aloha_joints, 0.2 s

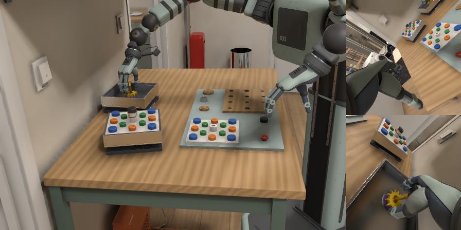R joints 116 42 29 73 11 -26 -74, 615 -323 77, 0 0 -100, 82 57 0, 58, tips 13 4 104, 20 74 106, 5 74 106, -8 34 55. L joints 143 0 -59 124 -68 -7 -49, 415 338 182, 1 0 -100, -90 44 0, 81, tips 13 10 103, 18 -89 104, 3 -89 105, -11 -90 102. Torso joints 735. Base. Camera 1006 1014 563, -35 -84 -40, -91 41 -5
[2.496, -0.003, -1.029, 2.161, -1.190, -0.120, -0.858, 1.00, 0.013, 0.010, 0.103, 0.018, -0.089, 0.104, 0.003, -0.089, 0.105, -0.011, -0.090, 0.102, 2.024, 0.740, 0.509, 1.277, 0.200, -0.454, -1.300, 0.72, 0.013, 0.004, 0.104, 0.020, 0.074, 0.106, 0.005, 0.074, 0.106, -0.008, 0.034, 0.055, 0.735, 0.000, 0.000, 0.000]

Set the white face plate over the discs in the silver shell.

[2.496, -0.003, -1.029, 2.161, -1.190, -0.119, -0.857, 1.00, 0.013, 0.010, 0.103, 0.018, -0.089, 0.104, 0.003, -0.089, 0.105, -0.011, -0.090, 0.102, 2.091, 0.736, 0.499, 1.310, 0.234, -0.466, -1.283, 0.68, 0.013, 0.007, 0.105, 0.020, 0.073, 0.106, 0.005, 0.072, 0.105, -0.008, 0.034, 0.055, 0.735, 0.000, 0.000, 0.000]
